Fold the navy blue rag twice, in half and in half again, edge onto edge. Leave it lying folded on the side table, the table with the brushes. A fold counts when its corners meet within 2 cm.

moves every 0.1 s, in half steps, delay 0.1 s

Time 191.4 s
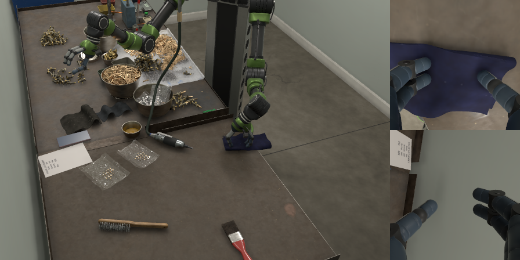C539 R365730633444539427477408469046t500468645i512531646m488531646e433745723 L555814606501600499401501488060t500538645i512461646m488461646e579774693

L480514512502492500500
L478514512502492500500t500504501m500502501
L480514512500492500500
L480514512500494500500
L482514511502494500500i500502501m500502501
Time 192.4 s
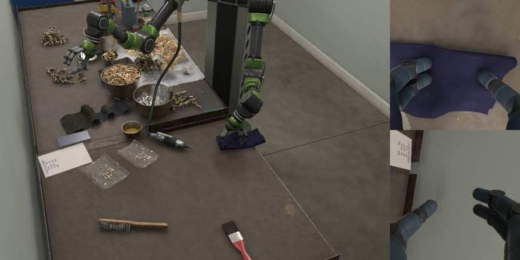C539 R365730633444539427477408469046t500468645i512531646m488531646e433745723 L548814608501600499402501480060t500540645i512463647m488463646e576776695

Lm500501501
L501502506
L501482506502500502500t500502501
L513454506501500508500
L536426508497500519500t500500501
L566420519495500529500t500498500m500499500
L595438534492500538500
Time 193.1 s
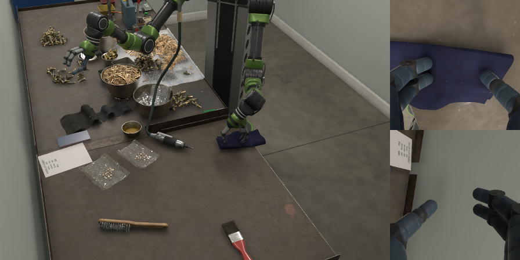C539 R365730633444539427476408468046t500468645i512531646m488531646e433745723 L550807608497600500402497480062t500542646i512463647m488463647e578776695

L615458543493500542500t500498499m500499499
L624470549491500544500
L626474549491498544500
L625476551491498544500
L609488544491498544500
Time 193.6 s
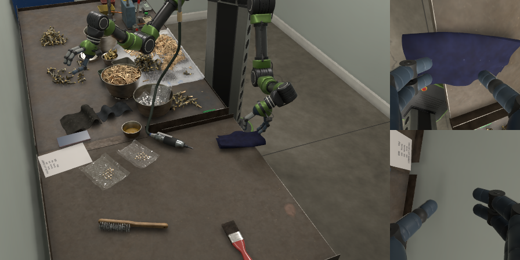C539 R365730633444539427477408468046t500468645i512531646m488531646e433745723 L573797617467594493408466481059t500539645i512463647m488463646e591780703

L580508531491500544500
L554528519491500544500
L537540512491500544500
L530544509491500544500
L528542507491500544500
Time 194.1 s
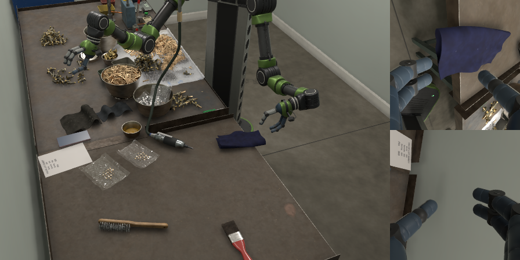C539 R365730633444539427477408468046t500468645i512531646m488531646e433745723 L590799623437577487425436484059t500539645i512463647m488462646e600781709

L525538506492500538500
L521530504493500530500
L513520504495500519500
L505510505498500511500
hold
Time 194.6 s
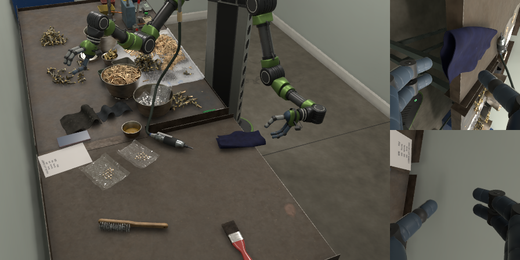C539 R365730633444539427477408468046t500468645i512531646m488531646e433745723 L595806623419556483445417488059t500539645i512463647m488462646e605780708

hold
L500498502
hold
L498508500498498502500
L494526501499498504500
L488542502497498509500
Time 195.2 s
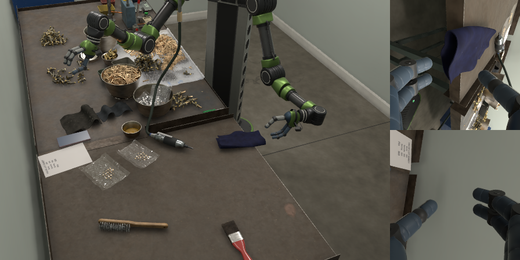C539 R365730633444539427477408468046t500468645i512531646m488531646e433745723 L595807624418554483447416488059t500539645i512463647m488462646e605780708

L484548499496498511500
L473544497496498513500
L461532495496500513500
L450518492497502509500
L444508492497504507500
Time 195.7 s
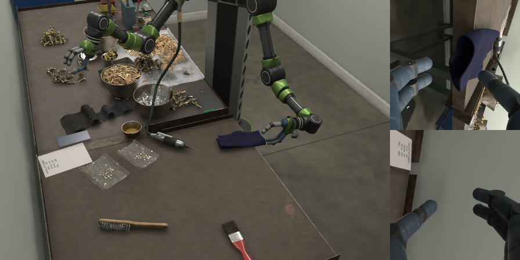C539 R365730633444539427477408468046t500468645i512531646m488531646e433745723 L590816623414547481455412490059t500539645i512463647m488462646e605779706

L444502492
L448500493500504502500
L461498495500502500500
hold
L492498499
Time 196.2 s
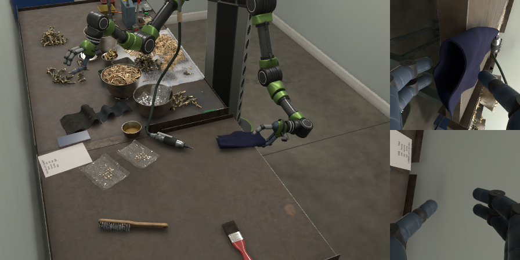C539 R365730633444539427477408468046t500468645i512531646m488531646e433745723 L579817621412544483457410491059t500539645i512463647m488462646e601780705

hold
hold
hold
Lt500495500i500505500m500505500
L501498504
Lt500495500i500505500m500505500
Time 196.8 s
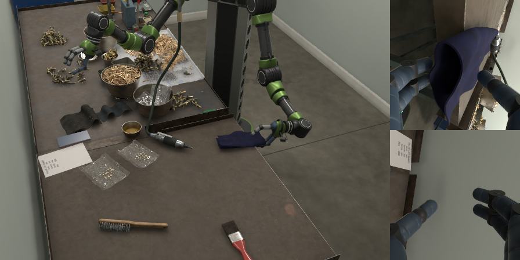C539 R365730633444539427477408468046t500468645i512531646m488531646e433745723 L578817620412544483457410492055t500537645i512465647m488465646e600780706

Lt500495500i500505500m500505500
L500498502t500495500i500505500m500505500
Lt500495500i500506500m500505500
Lt500495500i500506500m500505500
Lt500495500i500506500m500505500
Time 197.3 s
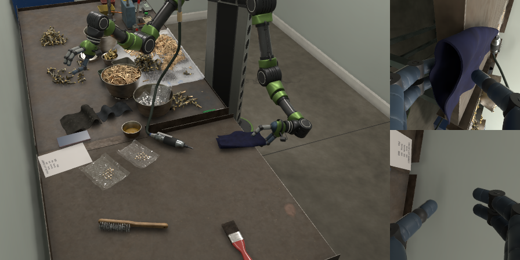C539 R365730633444539427477408468046t500468645i512531646m488531646e433745723 L578817621412544483457410492040t500529645i512473647m488472646e600780706

Lt500495500i500506500m500505500
Lt500495500i500506500m500505500
Lt500495500i500506500m500505500
Lt500495500i500506500m500505500
Lt500495500i500506499m500505500
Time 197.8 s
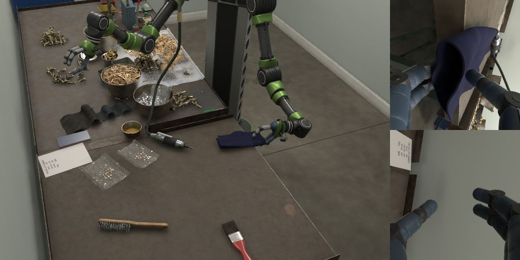C539 R365730633444539427477408468046t500468645i512531646m488531646e433745723 L578817621412544483457410492025t500522645i512481647m488479646e600780706

Lt500495500i500506499m500505500
Lt500495500i500506500m500505500
Lt500495500m500505500
Lt500495500i500505500m500505500
Lt500495500i500505500m500505500
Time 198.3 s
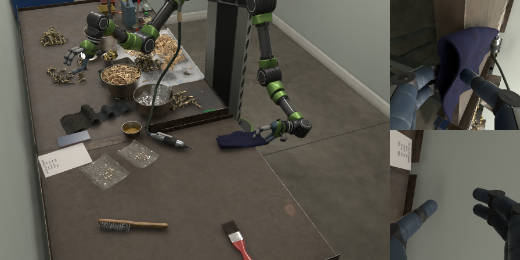C539 R365730633444539427477408468046t500468645i512531646m488531646e433745723 L578817621412544483457410492009t500514645i512489647m488486647e600780706

Lt500495500i500505500m500505500
Lt500495500i500505500m500505500
Lt500495500i500506500m500505500
Lt500493499i500507499m500506499
Lt500498499m500507500
Li500504498m500507499
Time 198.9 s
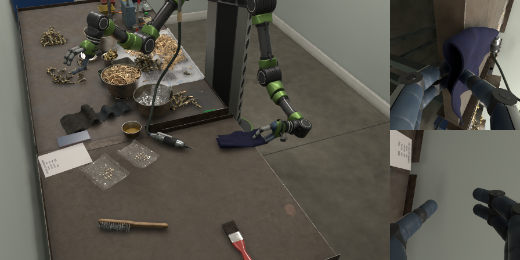C539 R365730633444539427477408468046t500468645i512531646m488531646e433745723 L578817621412544483457410492001t500511647i512494648m488492648e600780706

Lm500508499
Lt500489496i500507497m500506497
Lt500483493i500512495m500509495
L500496502t500479490i500515493m500512493
L496484501503500491500
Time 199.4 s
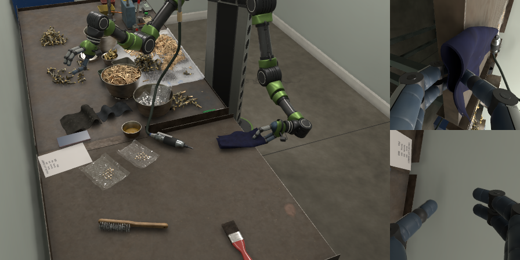C539 R365730633444539427477408468046t500468645i512531646m488531646e433745723 L578817621412544483457410492000t500511647i512495648m488494648e600780706

L494468501505502481500
L488452500507502468500
L486442500507502460500
L480444499507500456500
L477450498507500456500
